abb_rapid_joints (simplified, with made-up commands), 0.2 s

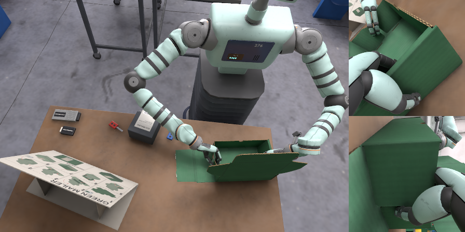R joints 47 59 -70 104 -22 2 39, 489 -106 36, 64 30 -71, -7 94 34, 0, tips 12 33 104, 17 43 104, 3 47 104. L joints 43 45 -41 97 104 -81 -21, 460 137 33, 0 4 -100, -7 100 4, 21, tips 13 -29 103, 18 -62 105, 3 -63 105. Torso joints 252. Base. Camera 849 -314 1023, -52 2 -86, -3 100 4
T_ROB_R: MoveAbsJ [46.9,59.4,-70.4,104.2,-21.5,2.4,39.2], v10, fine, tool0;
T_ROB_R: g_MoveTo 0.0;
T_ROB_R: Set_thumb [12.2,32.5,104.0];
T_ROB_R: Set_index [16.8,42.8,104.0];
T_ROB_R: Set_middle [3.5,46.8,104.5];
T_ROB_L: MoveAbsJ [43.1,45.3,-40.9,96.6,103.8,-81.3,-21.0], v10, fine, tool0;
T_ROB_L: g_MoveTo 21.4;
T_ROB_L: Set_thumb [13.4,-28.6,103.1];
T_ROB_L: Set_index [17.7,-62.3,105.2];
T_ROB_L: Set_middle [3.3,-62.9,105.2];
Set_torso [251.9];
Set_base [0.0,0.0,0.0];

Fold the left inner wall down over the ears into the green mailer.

T_ROB_R: MoveAbsJ [46.5,59.2,-70.1,104.0,-21.7,2.5,39.0], v10, fine, tool0;
T_ROB_R: Set_thumb [15.6,41.9,100.9];
T_ROB_R: Set_index [16.9,37.3,101.8];
T_ROB_R: Set_middle [3.9,40.0,101.0];
T_ROB_L: MoveAbsJ [42.4,45.5,-40.1,96.5,104.5,-80.7,-22.3], v20, fine, tool0;
T_ROB_L: g_MoveTo 3.9;
T_ROB_L: Set_thumb [15.3,-45.1,97.3];
T_ROB_L: Set_index [16.7,-47.3,102.2];
T_ROB_L: Set_middle [3.4,-55.1,103.3];
